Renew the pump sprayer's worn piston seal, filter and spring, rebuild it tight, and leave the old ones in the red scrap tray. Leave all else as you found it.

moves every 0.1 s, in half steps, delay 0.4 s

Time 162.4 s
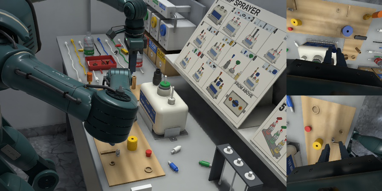C530 R490658448500600500426500432030e491585375 L501627513500600500478500598014e445567565

L536530511
L514526507
hold
L500502500
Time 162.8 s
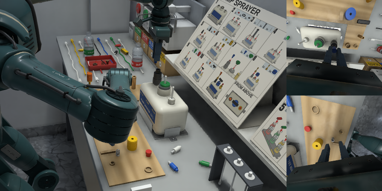C530 R490658448500600500426500432030e491585375 L522619519500600499478501598014e452564551

hold
hold
L496502499
L492504497
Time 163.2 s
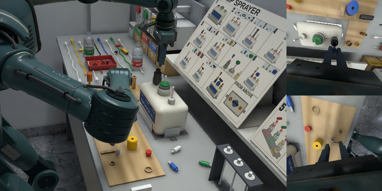C530 R490658448500600500426500432030e491585375 L525623520500600500478500598014e454567547

L492506499
L492506499
L496508501
L498510499
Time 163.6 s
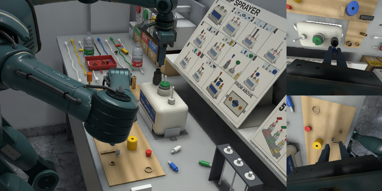C530 R490658448500600500426500432030e491585375 L524624520500600500478500598014e454567548

L500512500
L500512500
L500512500
L500512500
